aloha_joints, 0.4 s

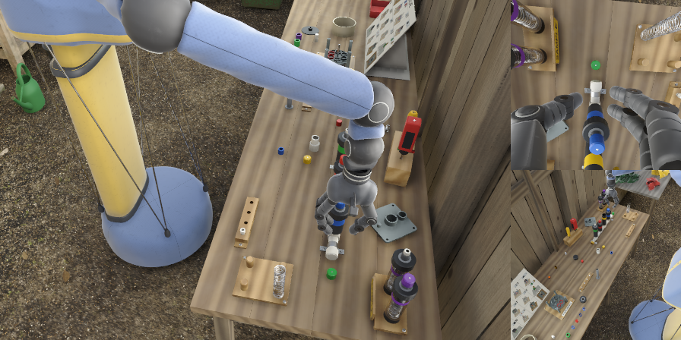R joints 96 52 -124 69 -66 14 -69, 826 -640 163, -4 0 -100, -100 4 3, 39, tips 0 -32 177, 15 30 179, -15 30 178. Torso joints 871. Base. Camera 720 -1337 1019, -11 70 -70, 99 16 0
[1.682, 0.912, -2.158, 1.206, -1.154, 0.239, -1.208, 0.26, 0.000, -0.032, 0.177, 0.015, 0.030, 0.179, -0.015, 0.030, 0.178, 0.871, 0.000, 0.000, 0.000]

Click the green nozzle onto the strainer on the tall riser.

[1.550, 0.887, -2.154, 1.060, -1.052, 0.269, -1.282, 0.26, 0.000, -0.032, 0.177, 0.015, 0.030, 0.179, -0.015, 0.030, 0.178, 0.872, 0.000, 0.000, 0.000]
